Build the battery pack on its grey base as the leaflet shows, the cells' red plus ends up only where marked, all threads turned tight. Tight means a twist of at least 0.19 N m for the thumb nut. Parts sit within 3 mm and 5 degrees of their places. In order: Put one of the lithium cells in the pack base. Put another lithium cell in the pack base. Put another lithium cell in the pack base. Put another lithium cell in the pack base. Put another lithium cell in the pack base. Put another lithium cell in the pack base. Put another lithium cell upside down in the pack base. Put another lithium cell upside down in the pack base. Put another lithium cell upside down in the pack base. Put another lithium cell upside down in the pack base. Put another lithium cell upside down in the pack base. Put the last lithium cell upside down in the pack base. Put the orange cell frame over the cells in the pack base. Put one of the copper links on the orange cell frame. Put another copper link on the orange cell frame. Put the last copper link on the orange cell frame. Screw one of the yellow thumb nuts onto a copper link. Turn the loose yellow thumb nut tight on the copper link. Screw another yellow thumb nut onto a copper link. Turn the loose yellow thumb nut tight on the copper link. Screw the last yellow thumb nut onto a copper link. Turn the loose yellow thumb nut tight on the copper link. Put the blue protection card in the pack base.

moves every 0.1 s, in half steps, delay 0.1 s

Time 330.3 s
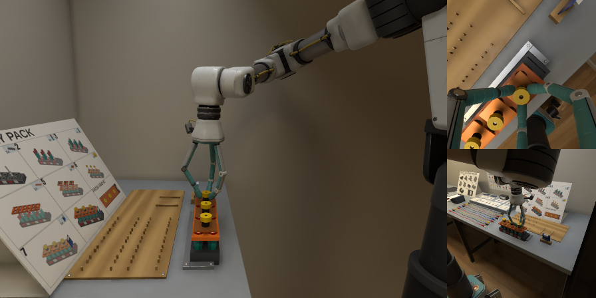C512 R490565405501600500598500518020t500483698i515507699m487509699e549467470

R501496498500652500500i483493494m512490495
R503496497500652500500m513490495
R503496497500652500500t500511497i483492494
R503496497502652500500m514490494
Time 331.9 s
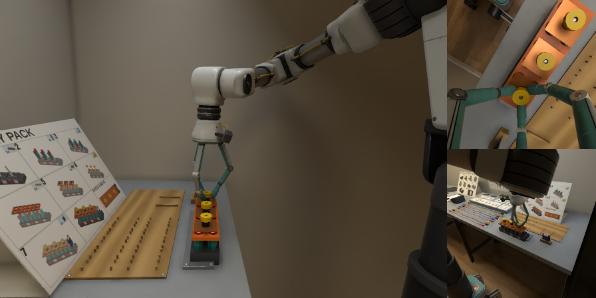C512 R490565405500600500400500499019t500484698i513508699m486508699e551472470

R503496495500652500500
R503496495500652500500i481488492
R503496495500652500500
R503496495500652500500
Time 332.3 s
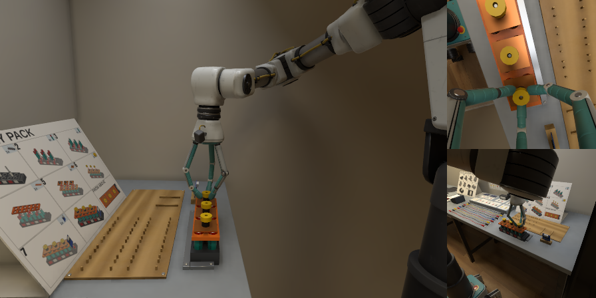C512 R490565405500600500431500573019t500484698i513508699m486508699e552473470

R501496496500652500500
R501496496500644500500e504500501
R501496496500606500500
R501496496500562500500
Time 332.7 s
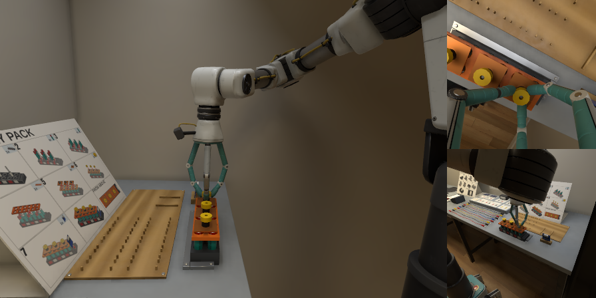C512 R490565405501600500505500600019t500484698i514508699m487508699e552474470

hold
hold
hold
hold
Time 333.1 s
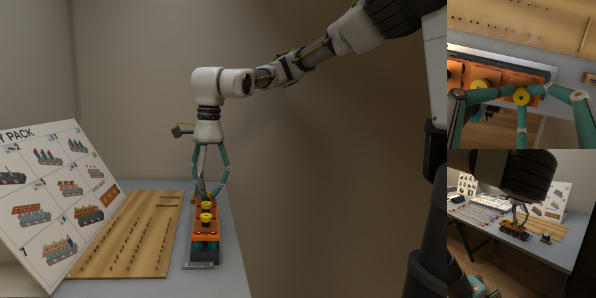C512 R490565405501600500523500597019t500484698i514508699m487508699e552474470

Rt500507498i490494496m509493496
R500496494500488500500t500501500i500500501m500500501
R500496494500450500500t500499500i501500500m499500500
R501496496500406500500t500498500i501500500m499500500
R501498498500372502500t500497500i501499499m499500499
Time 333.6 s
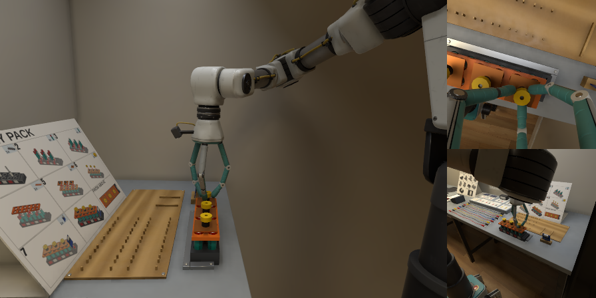C512 R490565405501600500511500599023t500483698i515510700m484510700e552474470

R501498498499354502500i501500499
R504498499500350500500t500500499m500501500
R502498500500348500500t500501500m501501500
R502498500500348500500e499484504
